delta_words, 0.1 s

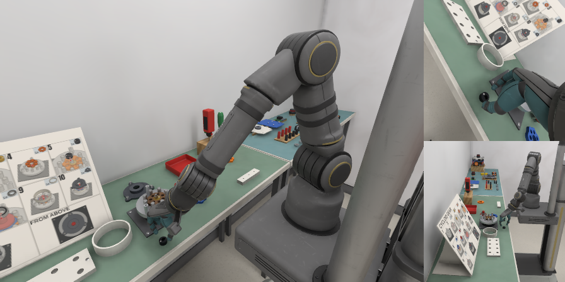R -134 424 380, 0 100 0, -89 0 45, 19, tips 12 18 104, 13 62 105, 6 37 57. Base. Camera 453, -1 39 92, 100 1 0

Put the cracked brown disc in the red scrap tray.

R left 1 up 25 away 2 cw 10 open 4t500497500i500502500m500500504 B500500500
